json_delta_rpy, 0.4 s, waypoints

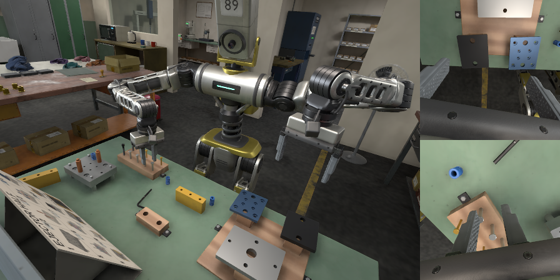R 359 -177 102, 0 0 -100, 93 -37 0, 32. L 365 340 292, 0 0 -100, -26 -97 0, 110. Base. Camera 886 335 590, -79 -39 -47, -48 87 9

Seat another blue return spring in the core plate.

{"right": {"position": {"x": -25.1, "y": 70.9, "z": -42.2}, "rotation": {"roll": 0.2, "pitch": -0.2, "yaw": -0.5}}, "left": {"position": {"x": -0.1, "y": 0.0, "z": 0.0}}, "base": {"forward": -0.1, "left": 0.0, "turn_left": 0.0}}
